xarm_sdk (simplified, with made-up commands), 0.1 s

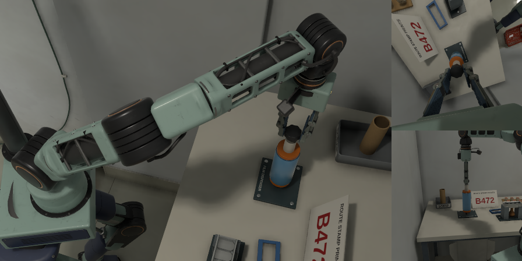R 579 -11 246, 0 0 -100, -87 50 0, 35. Base. Camera 294 -576 1116, 7 56 -83, 99 -12 -1
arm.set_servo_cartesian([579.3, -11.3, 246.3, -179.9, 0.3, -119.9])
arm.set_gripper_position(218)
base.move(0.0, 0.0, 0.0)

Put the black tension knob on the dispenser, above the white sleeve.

arm.set_servo_cartesian([579.0, -13.3, 244.3, -180.0, -0.1, -147.8])
arm.set_gripper_position(160)
base.move(0.0, 0.1, 0.0)
